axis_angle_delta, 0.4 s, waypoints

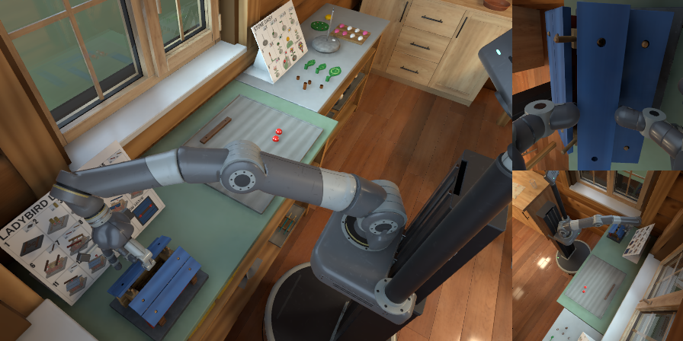R 553 412 153, -50 0 -87, 87 0 -50, 34, tips 0 -30 158, 30 95 177, 0 28 160, -30 94 176. Base. Camera 104 614 1025, 31 -58 -75, -85 -52 4

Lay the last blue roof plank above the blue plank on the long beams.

position: -0.6 0.0 -1.0; rotation: 0.37 -0.87 -0.34 1.5; gripper: 2.0; thumb: 0.0 0.7 -0.3; index: 0.0 0.0 0.0; middle: 0.0 -1.0 -0.4; ring: 0.0 0.0 0.0
base: 0.0 0.0 0.0
